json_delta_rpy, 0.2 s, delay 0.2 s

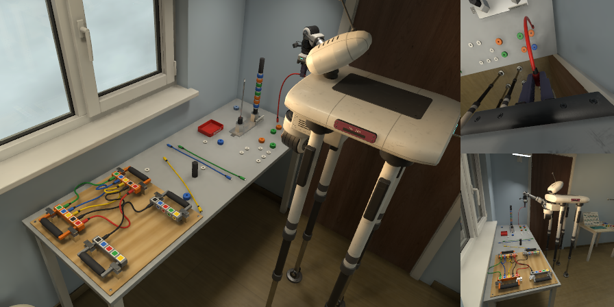R 487 -506 386, 0 -4 -100, 0 -100 4, 12. Base. Camera -228 1194 1155, 45 -67 -60, -80 -60 7

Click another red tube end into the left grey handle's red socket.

{"arm": {"position": {"x": -0.8, "y": 0.7, "z": -0.2}, "grip": 0.00}}
